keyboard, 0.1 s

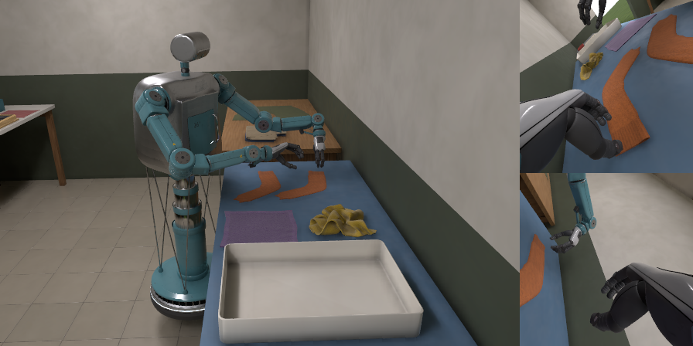R 149 603 1659, 79 62 1, 47 -60 65, 40, tips 15 19 124, 21 74 125, 4 74 125. L 286 732 1980, 0 100 -2, -9 2 100, 40, tips 15 -19 124, 21 -74 125, 4 -74 125. Base. Camera 791, -1 37 93, 100 2 0

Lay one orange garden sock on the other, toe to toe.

R> a5 f21 w10 i2 e1 j7
